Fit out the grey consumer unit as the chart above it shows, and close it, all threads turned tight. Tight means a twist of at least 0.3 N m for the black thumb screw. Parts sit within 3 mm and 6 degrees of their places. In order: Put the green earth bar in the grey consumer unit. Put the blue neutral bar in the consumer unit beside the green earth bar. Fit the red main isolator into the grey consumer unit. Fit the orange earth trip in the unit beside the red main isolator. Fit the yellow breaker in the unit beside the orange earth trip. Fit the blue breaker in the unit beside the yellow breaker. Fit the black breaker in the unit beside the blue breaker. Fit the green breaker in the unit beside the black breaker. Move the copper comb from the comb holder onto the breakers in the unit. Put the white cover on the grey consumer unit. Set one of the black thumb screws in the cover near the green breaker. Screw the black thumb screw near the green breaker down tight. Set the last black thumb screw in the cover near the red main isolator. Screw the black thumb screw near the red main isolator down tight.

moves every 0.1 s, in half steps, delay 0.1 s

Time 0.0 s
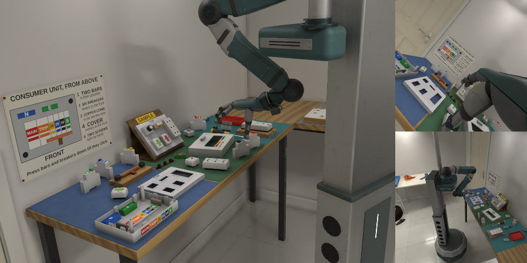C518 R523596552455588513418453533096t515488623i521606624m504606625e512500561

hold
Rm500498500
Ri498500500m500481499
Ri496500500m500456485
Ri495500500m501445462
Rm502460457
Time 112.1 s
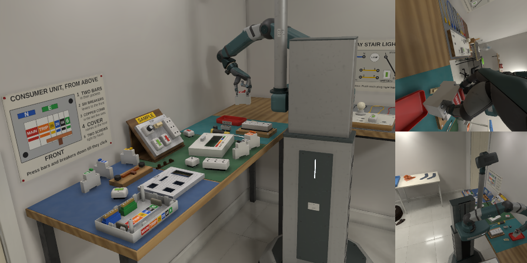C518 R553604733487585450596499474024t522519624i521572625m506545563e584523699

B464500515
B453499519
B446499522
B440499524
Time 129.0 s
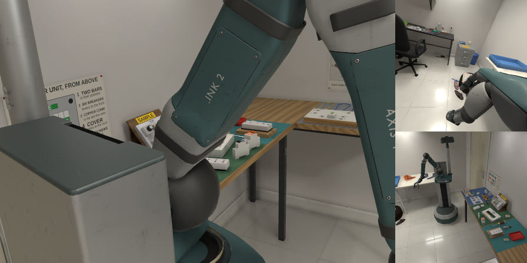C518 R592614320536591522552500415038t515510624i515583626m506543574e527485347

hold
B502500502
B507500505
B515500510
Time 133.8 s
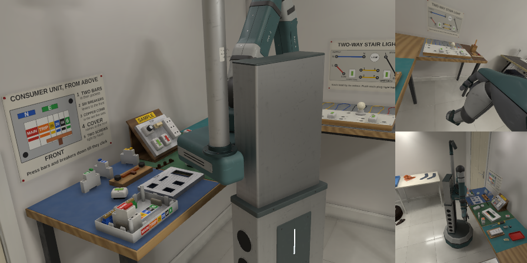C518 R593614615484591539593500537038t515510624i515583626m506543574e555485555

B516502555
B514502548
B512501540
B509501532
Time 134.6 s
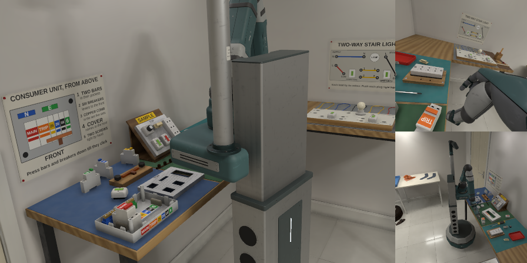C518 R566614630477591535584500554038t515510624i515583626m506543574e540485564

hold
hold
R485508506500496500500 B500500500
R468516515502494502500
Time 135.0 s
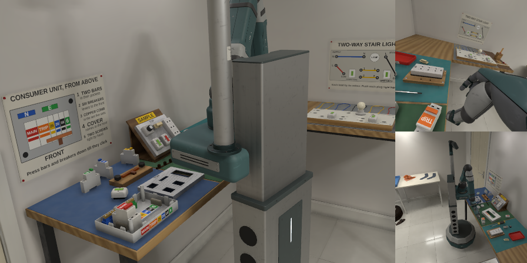C518 R564614630477591535583500555038t515510624i515583626m506543574e540486565

R447524522504490501500
R435528525504486501500
R446528520502488502500
R467528513
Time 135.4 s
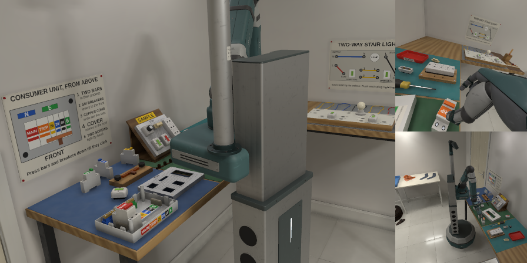C518 R553620634473590535578500562038t515510624i515583626m506543574e538490573

R485520506500498502500
R494512503
R498506500
hold
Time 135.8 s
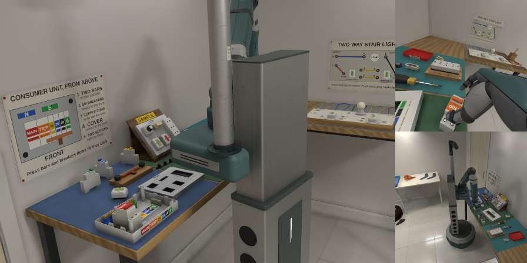C518 R551623635472589535578500563038t515510624i515583626m506543574e538492576

hold
R498510498
R498520498500498498500
R500526500
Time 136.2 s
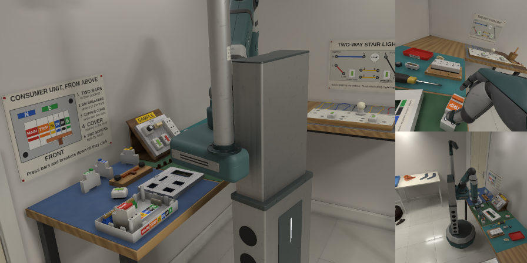C518 R551625635472589535578500563038t515510624i515583626m506543574e538493577

R500528500500500500500
R500526500
R500518500t500505500i500496500
R500510500
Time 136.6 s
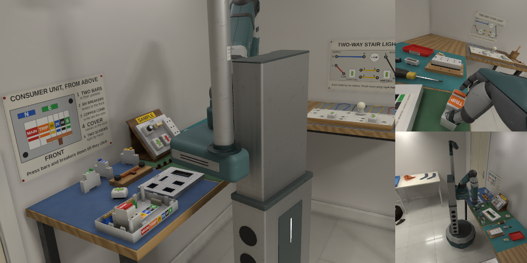C518 R551631635472590534577500563037t515511624i515583626m506543574e540498582

Ri500496500
Rt500504500i500495500
Ri500495500
Rt500504500i500494500
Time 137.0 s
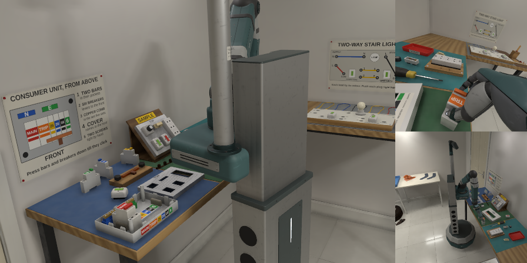C518 R551631635472590535577500563029t515516624i515577626m506543574e540499583

Rt500504500i500494500
Rt500499500i500498500
Rt501512498i502487497m500500499
Rt502525494i503475492m500500497
Rt503534490i504467488
Rm500500497
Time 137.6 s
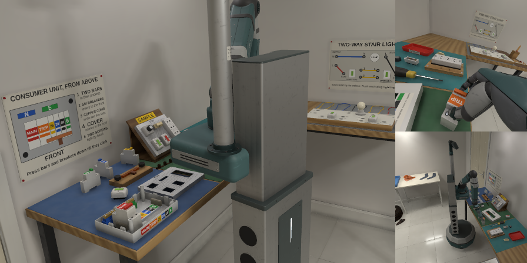C518 R551631635472590534577500563025t515518624i516572625m506543573e541499583

Rt503535489i506467488m500500497
Rm500500497
Rm500500497
R500496500
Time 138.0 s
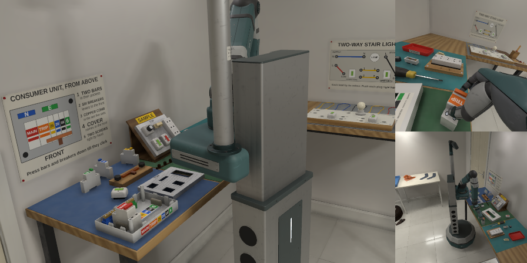C518 R551631635472590535577500563024t515519624i514572625m507543568e541499583

R500484500m500500497
R500466500
R500438500
R500410498t502534489m500501498
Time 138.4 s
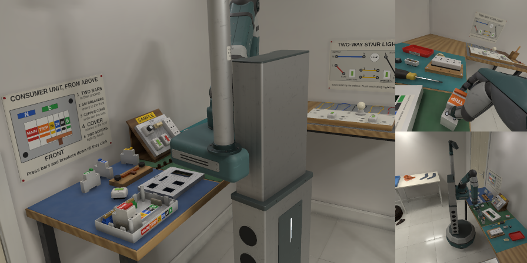C518 R551626635472590535577500563024t515519624i515572625m507543565e538493576

R500388498
R500374500
R494366501498498498500
R488360504496494499500
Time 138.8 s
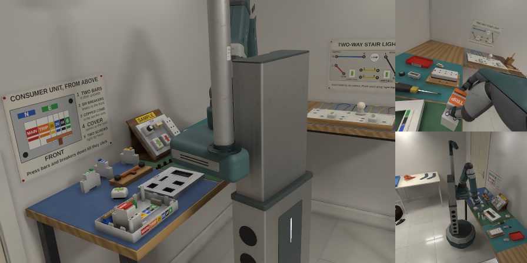C518 R551605635472590535577500563024t514519624i515572625m507544563e532481559

R477362509493486495500
R465368513491478491500
R452382515486470490500
R438400517484464486500
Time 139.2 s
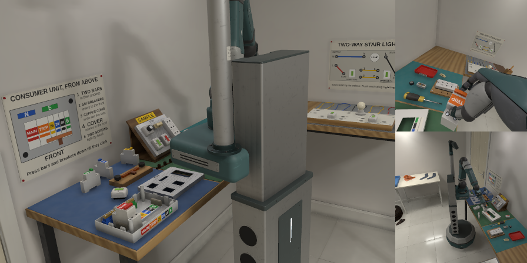C518 R547576636473592528571500571024t514519624i515572625m507544563e522474533

R424426519482454484500
R414450520479446481500
R402476518477440479500
R389494514477434477500
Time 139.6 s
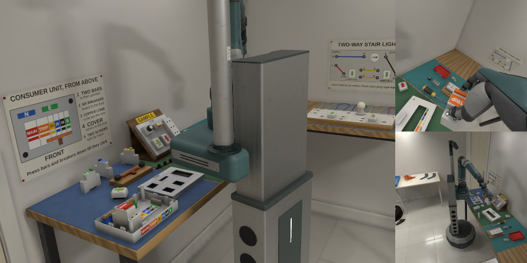C518 R532559638479598507545504589024t514519624i515572625m507544563e520474527

R378500507478426475500
R371502500478420475500
R363504491476414473500
R356504482478408473500
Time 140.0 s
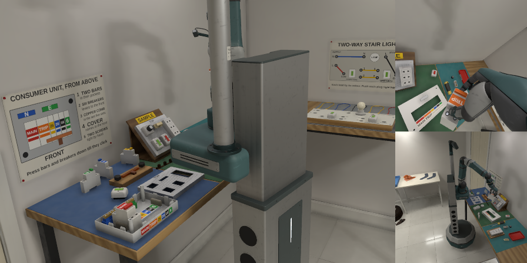C518 R510558638501599484495516599024t514519624i515572625m507544563e519474534

R352504471478404473500
R351504459480400475500
R353506446480398475500
R355506436480394475500
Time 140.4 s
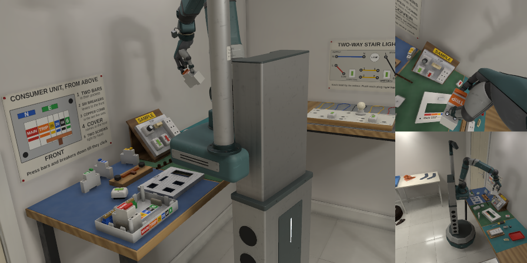C518 R479558630538591484433540562024t514519624i515572625m507544563e511476545

R360506425480392477500
R366506414480392477500
R377506404479392479500
R387506399479392481500
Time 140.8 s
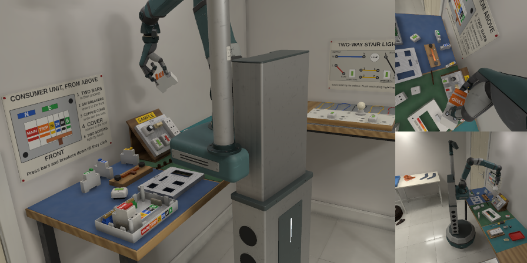C518 R452558614557581511419558492024t514519624i515572625m507544563e499479548

R400506395479394481500
R410506394477398481500
R422504392477402483500
R430504393475404483500
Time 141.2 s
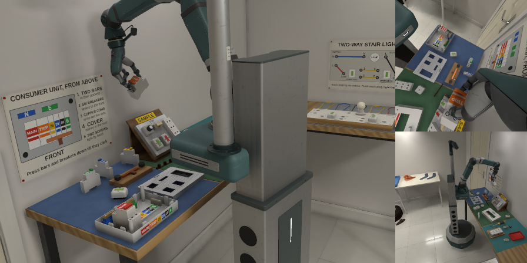C518 R431558591548578541459561432024t514519624i515572625m507544563e487482545

R443504395475408483500
R451504400476414485500
R460504403476420485500
R467504408476426485500
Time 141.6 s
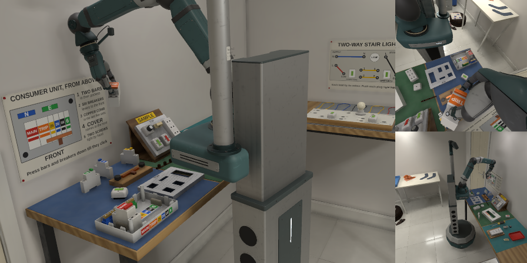C518 R418558568525582552519548414024t514519624i515572625m507544563e478485538

R472504415478434485500
R479502422478440485500
R484500432480448487500
R488500441482456488500
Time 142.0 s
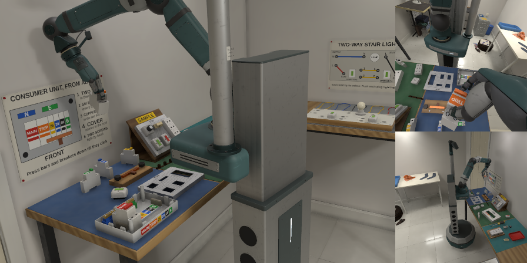C518 R413558551512587547559532426024t514519624i515572625m507544563e473488533

R491500453486466490500
R495500462489474493500
R498500474491480495500
R500500486493488497500
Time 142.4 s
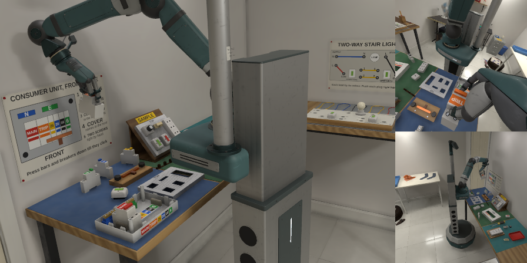C518 R411558539506592540581519444024t514519624i515572625m507544563e470490528

R499500494
hold
R500498502500500500500
hold
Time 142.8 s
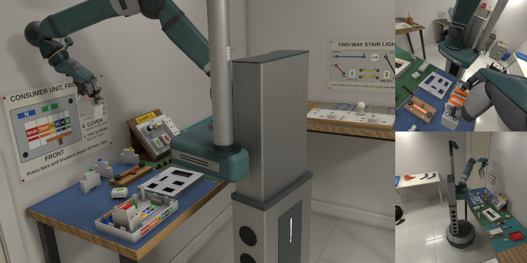C518 R410559537506592538583517447024t514519624i515572625m507544563e469490527

Rt505534489m500501499
B494500500
R502498500 B483500500
B470500500
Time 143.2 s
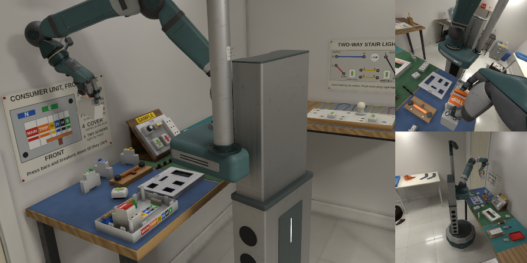C518 R411559537506592538583517447025t515519624i515572625m507545562e472490525

B458500501
B449500501
B443500501
B438500501
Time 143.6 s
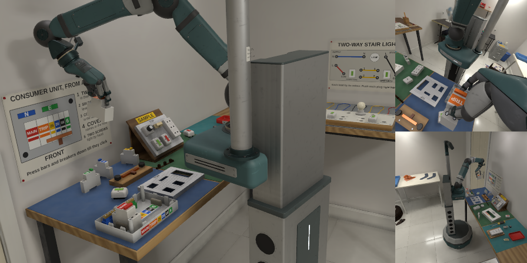C518 R425558523506592538583517446025t515519624i515572625m507545562e487490511

B436500501
B436500501
B440500500
B446500500
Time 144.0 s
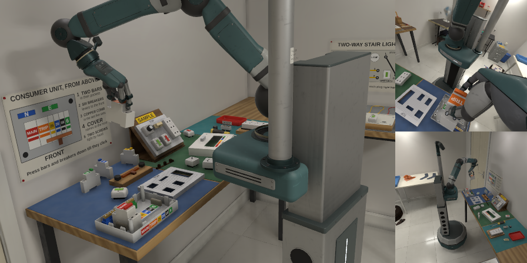C518 R446558504506592538583517447025t515519624i515572625m507545562e507490492

B454500500
B463500500
B474500500
B487500500
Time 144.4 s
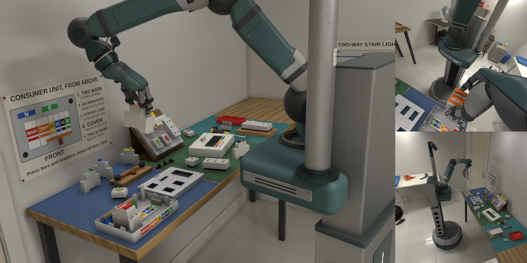C518 R459558491506592538583517447025t515519624i515572625m507545562e519490480

B499500500
Rt502534489 B508500499
B510500498
hold
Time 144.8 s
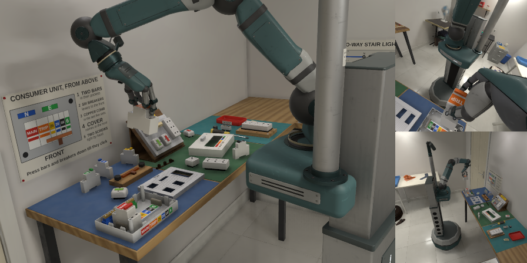C518 R459558490506592538583517447025t515519624i515572625m507545562e518490480

hold
hold
hold
hold
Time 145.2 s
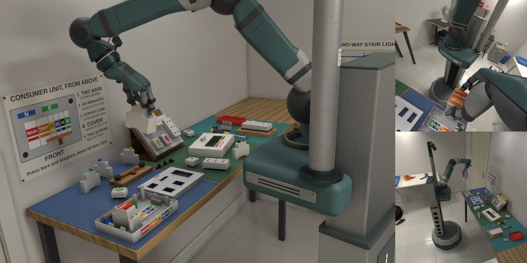C518 R459558492506592538583517447024t514519624i515572625m507545562e517490482

hold
hold
R496518501500500498500
R488540502499500494500
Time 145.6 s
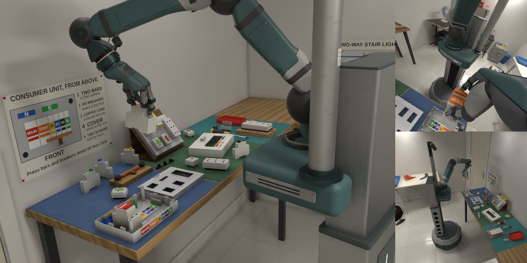C518 R458559492506592538583517447024t514519624i515572625m507545562e516491482

R478570503501502490500
R472596504500502488500
R468614505500502488500
R466620503500502486500
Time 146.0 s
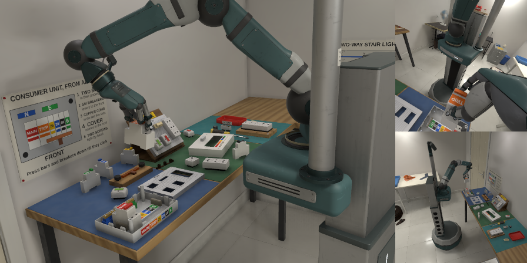C518 R455573492513592538583511446024t514519624i515572625m507545562e508498482

R468616503500502486500
R470606502500502488500
R478578503501502492500
R486550502501500494500
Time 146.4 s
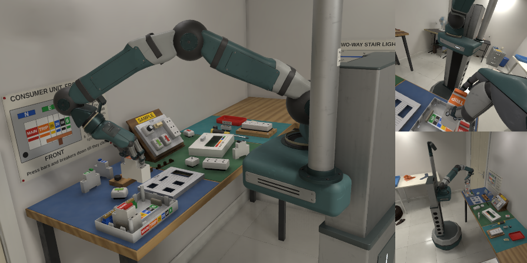C518 R448598493523589539583502445024t514519624i515572625m507545562e493518483

R494524501500500498500
hold
hold
hold
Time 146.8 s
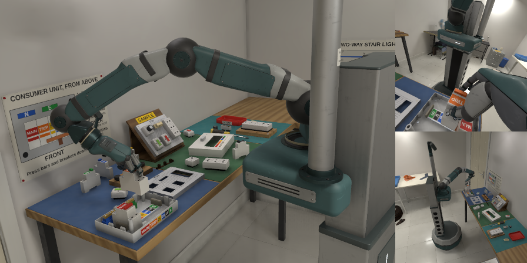C518 R446605493526589539583500444024t514519624i515572625m507545562e489526483

hold
hold
R500508498
R500520498
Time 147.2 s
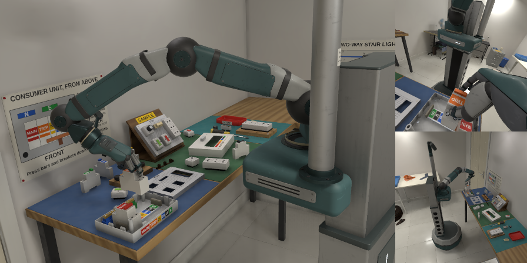C518 R446606493526589539583500444024t514519624i515572625m507545562e489526483

R498524500
R500524500
R502532500
R500540500
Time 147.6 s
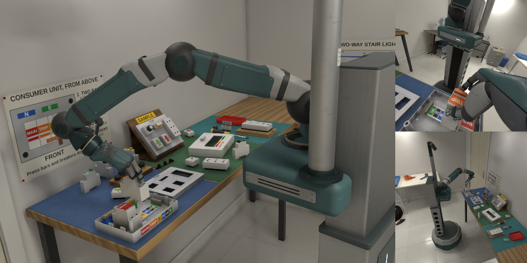C518 R446611493526589539583500444024t514519624i515572625m507545562e488528483

R498542500
R498540498
R497538494502500500500
R497536492
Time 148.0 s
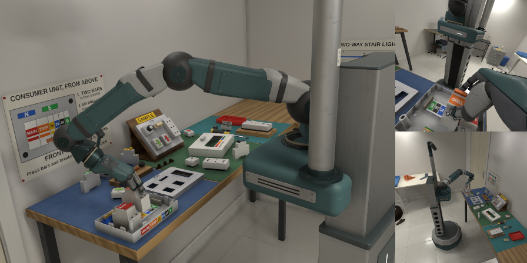C518 R445621492526588539583500444024t514519624i515572625m507545562e486536483

R497530492
R497522494
R497516496
R498512498500500500500
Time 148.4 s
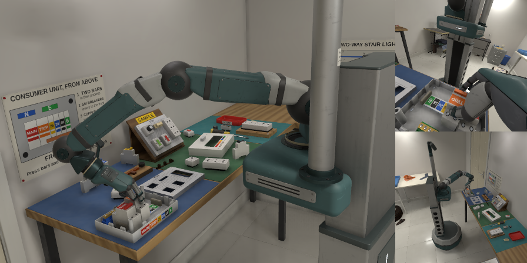C518 R445627491526588540583501445024t514519624i515572625m507545562e484541482

R500508500
R500508500
R500512500
R500516500t505534489i505467489
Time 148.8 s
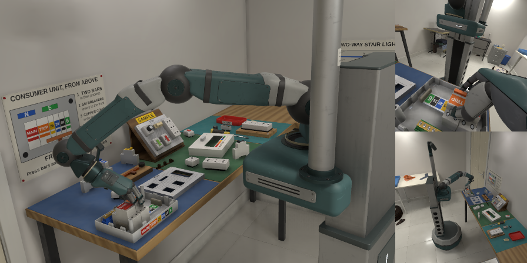C518 R445629491526588540583500445024t514519624i515572625m507545562e484542482

R500520500
R500526500
R500532500i502466487
R500536500
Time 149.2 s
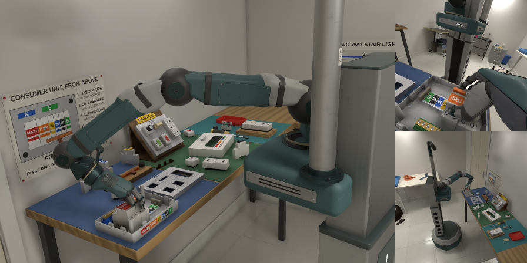C518 R444630491526588540583501445024t517519624i517572625m506545562e484544482

R500538500
hold
hold
R501518504
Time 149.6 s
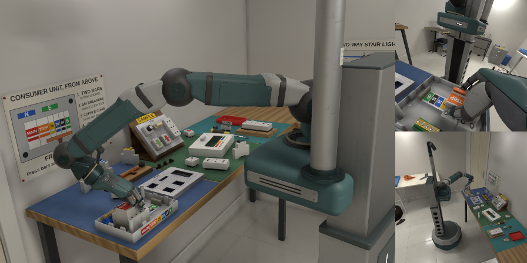C518 R445630490525588540584501446025t518518624i516571625m506545561e484544481

R501502506
R501494506
R503488504
hold
